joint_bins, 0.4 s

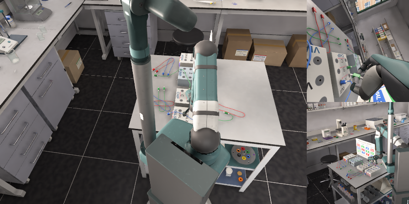R joints -36 52 132 -65 -31, 454 284 128, 54 1 -84, 45 84 30, 2, tips 19 34 107, 18 56 108, 7 45 62. Torso joints 822. Base. Camera -366 -159 1173, 46 45 -76, 66 -75 -5

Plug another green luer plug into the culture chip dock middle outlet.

119 144 94 144 75 0 128 128 128 128 128 128 128 128 128 128 128 128 128
